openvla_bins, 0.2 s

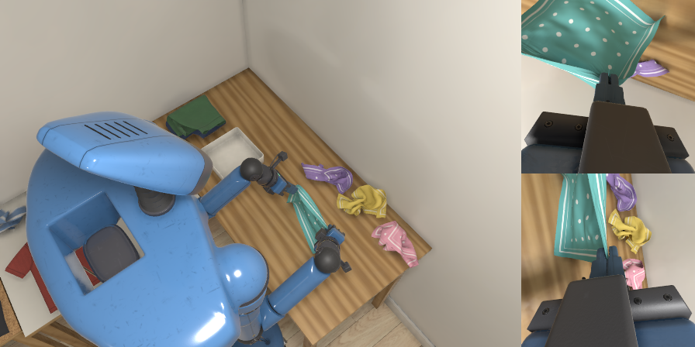R 236 191 1482, 19 -27 95, 61 -72 -32, 5. L 114 56 1570, 64 31 70, -47 -56 68, 2. Base. Camera 2378, -5 -52 -85

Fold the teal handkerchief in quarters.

140 124 138 126 125 130 0 140 126 138 127 123 131 8 128 128 128
